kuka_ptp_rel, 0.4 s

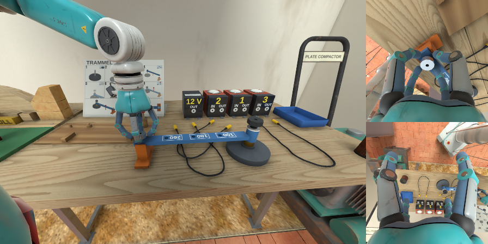R joints 96 66 -53 96 111 -116 -31, 422 -268 415, 0 0 -100, 0 100 0, 126, tips 0 -73 123, 72 0 123, 0 72 123, -72 0 123. L joints 70 83 -88 135 -102 69 117, 311 319 88, 0 1 -100, 67 75 1, 36, tips 0 24 123, 25 0 123, 0 -25 123, -25 0 123. Torso joints 506. Base. Head 36 28. Camera 150 54 278, 71 52 -47, 59 -81 0

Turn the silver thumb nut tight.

L: GRIP(21.6)
L: SET_thumb({thumb_x 0.0, thumb_y -3.6, thumb_z 0.0})
L: SET_index({index_x -3.3, index_y 0.0, index_z 0.1})
L: SET_middle({middle_x 0.0, middle_y 3.3, middle_z 0.1})
L: SET_ring({ring_x 4.0, ring_y 0.0, ring_z 0.2})
